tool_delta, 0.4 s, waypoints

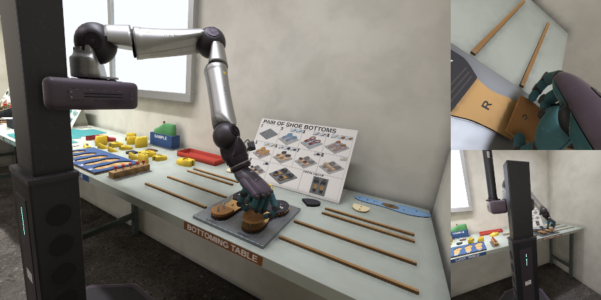R 109 332 649, -2 100 4, 81 4 -58, 33, tips 15 14 112, 16 79 110, 7 45 63, -10 43 56, -22 42 51. Base. Camera 378, 2 23 97, 100 -7 0

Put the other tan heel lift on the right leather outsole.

R500501519500500500485t500505499i501496499m500499500r500500500l500500500 B500500500
